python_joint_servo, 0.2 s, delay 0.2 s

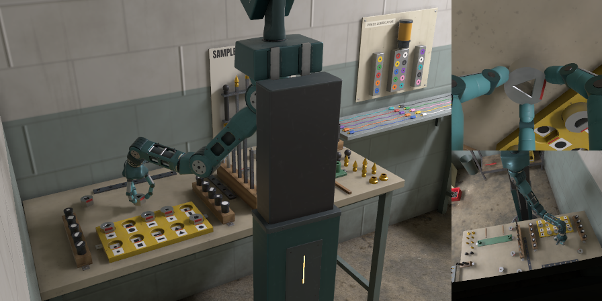R joints -44 35 65 -19 -64 -151, 498 358 56, 0 0 -100, -95 -30 1, 43, tips 0 -30 152, 26 15 151, -24 14 151. Torso joints 707. Base. Camera -1160 579 990, 86 -30 -42, -35 -94 -3
arm.servo_j([-0.767, 0.603, 1.131, -0.327, -1.116, -2.627])
arm.gripper.move(0.043)
arm.move_thumb(0.000, -0.030, 0.152)
arm.move_index(0.026, 0.015, 0.151)
arm.move_middle(-0.024, 0.014, 0.151)
torso.move(0.707)
base.move(0.000, 0.000, 0.000)

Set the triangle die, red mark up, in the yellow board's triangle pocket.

arm.servo_j([-0.919, 0.363, 1.671, -0.544, -1.573, -2.356])
arm.gripper.move(0.028)
arm.move_thumb(0.000, -0.004, 0.140)
arm.move_index(-0.003, -0.004, 0.134)
arm.move_middle(0.003, -0.003, 0.135)
